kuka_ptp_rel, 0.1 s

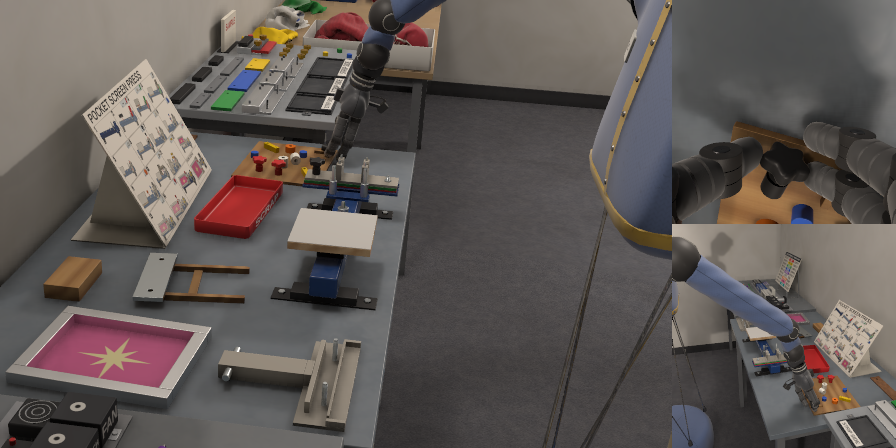R joints -54 106 16 94 -34 -2 9, 668 -767 29, 30 -5 -95, -12 99 -9, 28, tips 0 -26 177, 15 23 178, -15 25 178. Torso joints 769. Base. Camera 476 1348 801, 8 -90 -42, -99 -11 5

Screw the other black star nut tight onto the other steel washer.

GRIP(26.3)
SET_index({index_x 0.0, index_y -1.6, index_z -0.3})
